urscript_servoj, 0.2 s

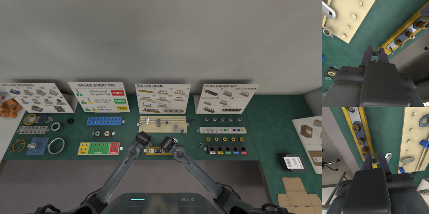R joints -12 12 -44 105 -5 -88 -40, 242 -38 98, 0 0 -100, 100 0 0, 24. L joints -17 11 -31 108 0 -87 -28, 270 101 100, 0 0 -100, -86 -50 0, 24. Torso joints 642. Base. Head 0 69. Camera 216 0 950, 36 0 -93, 0 -100 0
servoj([-0.2103, 0.2138, -0.7623, 1.8316, -0.0944, -1.5315, -0.6937]) # right
rq_move(190) # right
servoj([-0.3012, 0.1868, -0.5389, 1.8792, 0.0067, -1.5259, -0.4818]) # left
rq_move(190) # left
set_torso([0.642])
set_base([0.000, 0.000, 0.0000])
set_head([0.0003, 1.1984])

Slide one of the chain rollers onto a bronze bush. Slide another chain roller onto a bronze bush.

servoj([-0.2317, 0.2653, -0.8253, 1.8578, -0.0736, -1.5031, -0.6431]) # right
rq_move(209) # right
rq_move(209) # left
set_base([0.000, 0.000, -0.0001])
